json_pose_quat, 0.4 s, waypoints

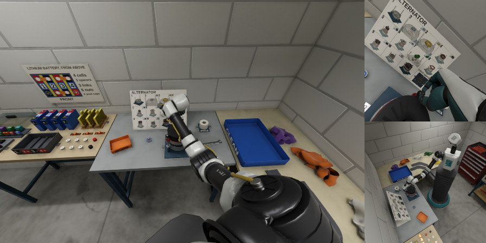R 591 -416 183, -1 0 -100, 86 -51 -1, 1, tips 16 35 124, 16 58 125, 6 44 70, -10 40 62, -21 39 56. Base. Head -37 41. Camera 59 -55 733, 60 -45 -66, -60 -80 0
{"arm": {"position": [0.591, -0.416, 0.183], "rotation": [0.001, -0.869, -0.495, 0.007], "gripper": 0.001, "thumb": [0.016, 0.035, 0.124], "index": [0.016, 0.058, 0.125], "middle": [0.006, 0.044, 0.070], "ring": [-0.010, 0.040, 0.062], "little": [-0.021, 0.039, 0.056]}, "base": [0.000, 0.000, 0.000], "head": [-0.647, 0.722]}

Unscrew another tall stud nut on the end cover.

{"arm": {"position": [0.593, -0.416, 0.184], "rotation": [0.000, -0.576, -0.818, 0.004], "gripper": 0.000, "thumb": [0.017, 0.048, 0.120], "index": [0.019, 0.045, 0.120], "middle": [0.007, 0.044, 0.066], "ring": [-0.010, 0.040, 0.059], "little": [-0.021, 0.040, 0.053]}}
